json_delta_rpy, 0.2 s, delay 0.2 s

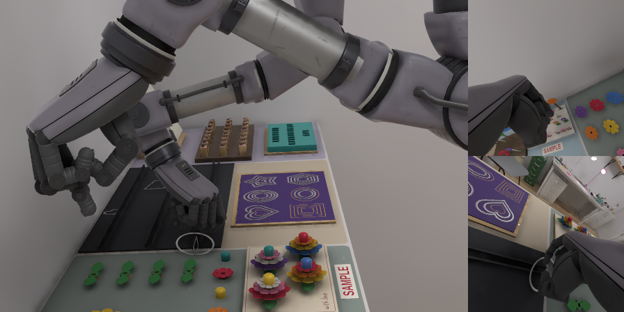R 284 -232 19, 13 1 -99, -86 51 -11, 4, tips 15 33 109, 22 60 110, 5 44 74, -11 40 66, -27 38 59. L 394 281 283, 0 0 -100, -100 0 0, 0, tips 21 -44 80, 20 -47 125, 5 -44 74, -11 -40 66, -27 -37 59. Base. Camera 315 870 500, -9 -95 -30, -99 12 -7

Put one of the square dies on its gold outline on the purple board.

{"right": {"position": {"x": 0.2, "y": 9.3, "z": -0.6}, "rotation": {"roll": 0.2, "pitch": 2.1, "yaw": -5.3}}}
